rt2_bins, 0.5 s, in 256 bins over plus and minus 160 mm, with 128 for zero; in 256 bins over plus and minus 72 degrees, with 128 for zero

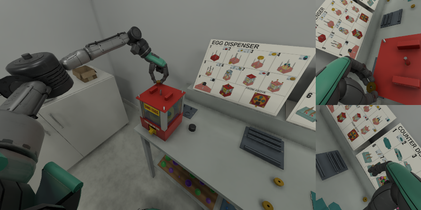R 457 -439 1087, -1 1 -100, 96 26 -1, 96, tips 15 -12 123, 24 106 124, 6 106 126, -10 41 66, -22 39 60. L 603 264 1026, -3 2 -100, -44 90 3, 18, tips 17 -28 124, 24 -61 125, 6 -61 124, -10 -43 55, -22 -42 51. Base. Head 25 34. Camera 132 38 1308, 68 35 -65, 42 -91 -5

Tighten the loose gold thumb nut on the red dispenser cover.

0 128 128 128 128 128 128 1 128 128 128 128 128 128 128 128 128 128 128 128 128 128 128 127 127 128 126 128 72 193 129 142 131 129 122 129 128 122 129 128 128 128 128 128 128 128 128 128 128 128
